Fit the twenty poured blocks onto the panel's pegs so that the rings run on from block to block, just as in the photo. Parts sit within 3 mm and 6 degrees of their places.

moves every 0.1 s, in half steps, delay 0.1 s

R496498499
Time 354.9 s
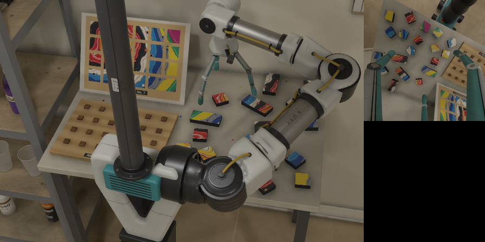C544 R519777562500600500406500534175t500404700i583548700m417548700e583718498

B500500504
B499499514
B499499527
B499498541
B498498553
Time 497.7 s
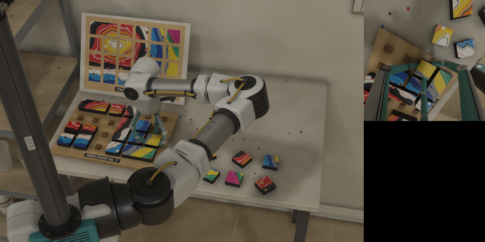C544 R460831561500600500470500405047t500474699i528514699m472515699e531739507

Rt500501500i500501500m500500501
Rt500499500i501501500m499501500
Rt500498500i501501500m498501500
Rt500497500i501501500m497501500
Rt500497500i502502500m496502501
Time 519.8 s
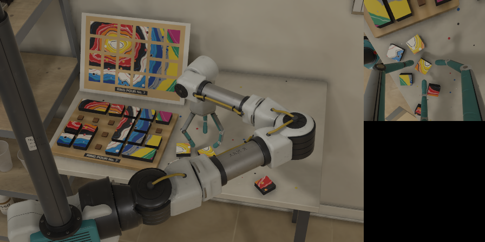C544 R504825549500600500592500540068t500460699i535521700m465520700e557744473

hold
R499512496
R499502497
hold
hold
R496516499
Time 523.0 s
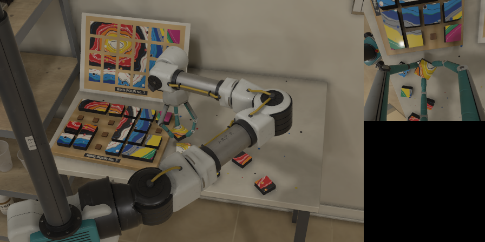C544 R479820560500600500580500561047t500474698i528515699m472514699e545740493

R360498561502450501500
R360498561502450501500e386452591
R360496561502450501500t500499500e378450584
R362494562502450501500m512499498
R362496562502452501500t500502499i491496498m510496498
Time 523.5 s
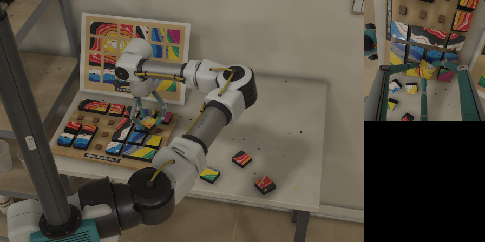C544 R452820573500600500555500583047t500473698i528515699m472514699e524734512

R362498562502456501500
R364502561500460500500t500502500
R377508554502470501500i490497498m510497498
R397518544502480501500e389516535
R430528528e425520522
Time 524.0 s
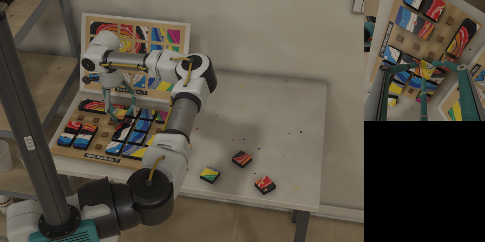C544 R425822586501600499530500595047t500473698i528514699m472514699e494734526

R460534514e453522514
R482528505e479522508
R494518500i490498498e492516504
Re497506501
Rm510498498
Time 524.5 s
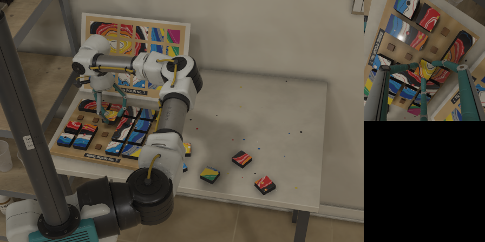C544 R420827588500600500528500596047t500473698i528514699m472514699e488737527

hold
hold
R499508496
R500516494500502500500
R500522494
R499520496
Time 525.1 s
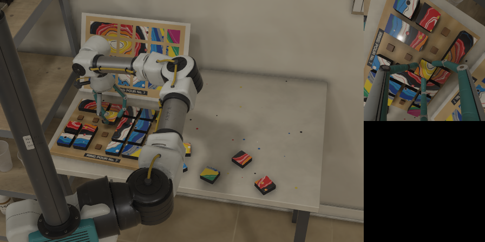C544 R420828587500600500529500596047t500474698i528514699m472514699e488738527

R499514497
R499510497
hold
Ri489498498
Rt500502499m508498499
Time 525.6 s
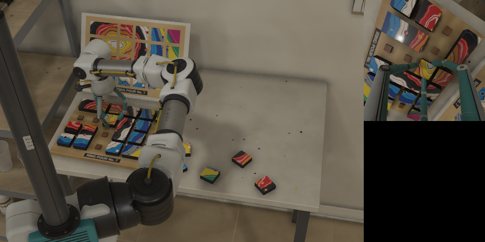C544 R420831587500600500529500596047t500474698i529514699m473514699e488739528

hold
hold
Rt500501500i494499499m504499499
Rt500500501i500500501m501500500
Rt500499500i501500500m499501500
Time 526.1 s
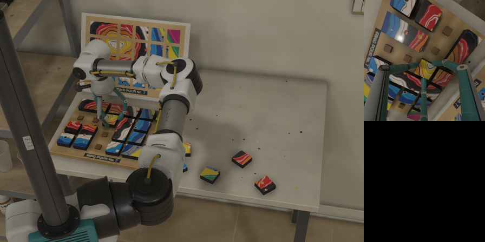C544 R420831587500600500529500596047t500474698i529514699m473514699e488739528

Rt500498500i501501500m498501501
Rt500497499i501501499m497502500
Rt500497500i501502499m496502500
Rm495502500
Rm495503501
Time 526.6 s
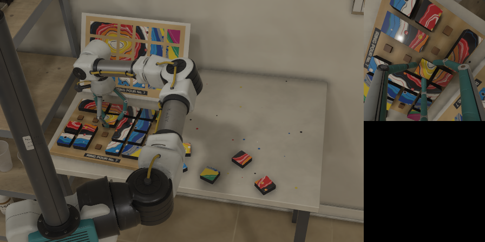C544 R420831587500600500529500596052t500470698i533516699m473514698e488739528

R499488497t500493501i504503501m490506502
R501464496t500491501i503503500m487508502
R514446490i502503500m486509502
R537436476500498500500m489507502
R567444457500494500500t500498500m500501500
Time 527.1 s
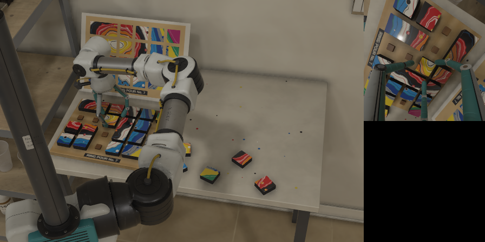C544 R422826586500600500529500596072t500461699i535520699m459524700e491736527

R595458441500490500500m506497499e612472461
R618474429500484500500
R629486422498480499500
R632494417498474499500
R632496417498472499500
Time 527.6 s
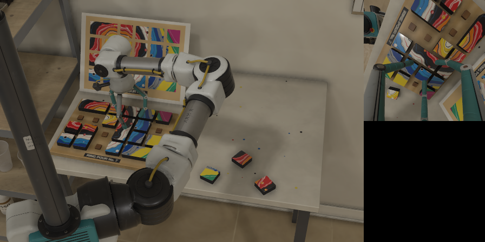C544 R443820574500600501519499598069t500460699i535520699m464521699e515733517

R632498417498470499500
R634496418498470499500e623514408
R634498418498470499500e617518399
R634498418498470499500e611522391
R632498417498470499500e605528385
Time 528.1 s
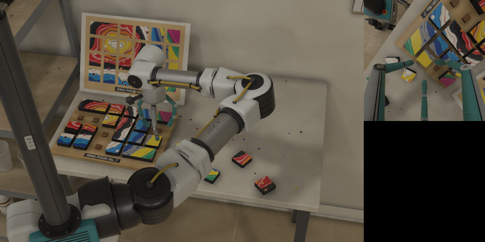C544 R467820560500600501501499600069t500460699i535520699m464521699e535735503

R632498417498470499500e596534380
R632498419498470499500e588536373
R634498418499470497500
R634498420501470498500
R634496418501468498500
